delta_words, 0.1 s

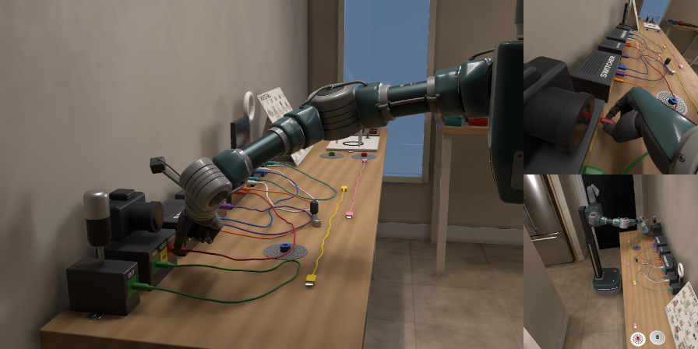R -175 401 1087, -46 88 14, 29 0 96, 0, tips 15 36 124, 16 56 126, 7 45 63, -10 43 56, -22 42 51. Base. Camera 454, 0 23 97, 100 2 0

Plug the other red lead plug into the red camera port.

R left 2 down 1 tipaway 0 open 1t501498500i500500500r500500500l500499500 B500500500
